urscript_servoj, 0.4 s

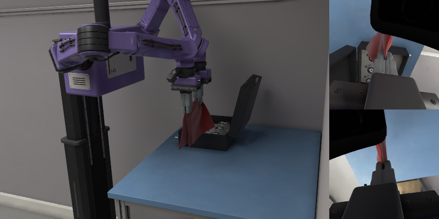R joints 108 32 71 106 75 92 127, 459 -77 231, 0 0 -100, 100 10 0, 4. L joints 147 -5 30 106 -5 -51 -30, 445 47 230, 0 0 -100, -100 -10 0, 4. Torso joints 818. Base. Camera 1042 -1202 608, -49 82 -28, 86 50 -5
servoj([1.8894, 0.5537, 1.2423, 1.8496, 1.3135, 1.6102, 2.2221]) # right
rq_move(244) # right
servoj([2.5620, -0.0795, 0.5219, 1.8549, -0.0790, -0.8847, -0.5256]) # left
rq_move(245) # left
set_torso([0.818])
set_base([0.000, 0.000, 0.0000])

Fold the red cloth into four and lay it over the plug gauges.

servoj([1.8196, 0.1879, 1.3008, 1.5288, 1.3438, 1.6283, 2.2590]) # right
rq_move(241) # right
servoj([2.5953, 0.1374, 0.3266, 1.9566, -0.1973, -0.8545, -0.7014]) # left
rq_move(255) # left
